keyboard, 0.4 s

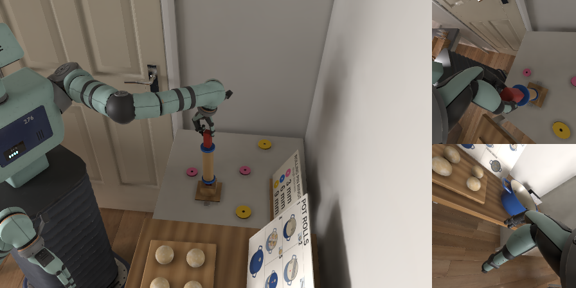R -423 1021 546, 0 100 0, 81 0 -59, 81, tips 13 -10 103, 18 89 104, 3 90 105. L -28 945 1053, 29 94 -17, 81 -34 -48, 17, tips 13 -18 105, 13 -59 106, 5 -36 62. Base. Camera 1262, 0 69 73, 100 0 0

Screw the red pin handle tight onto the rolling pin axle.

L> d2 f1 w1 e44 x17 thumb 1 -13 -4 index 2 13 -4 middle 0 1 -1
